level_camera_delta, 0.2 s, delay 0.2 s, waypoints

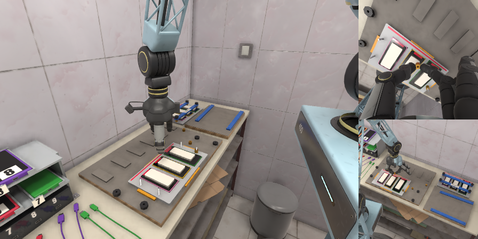R -61 352 531, 1 100 0, -5 0 100, 9, tips 0 -18 176, 30 110 169, 0 14 178, -30 109 169. Camera 447, 0 43 90, 100 -1 0

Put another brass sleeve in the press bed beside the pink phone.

R462501420499429501491t500504498i500506495m500495497r500500500
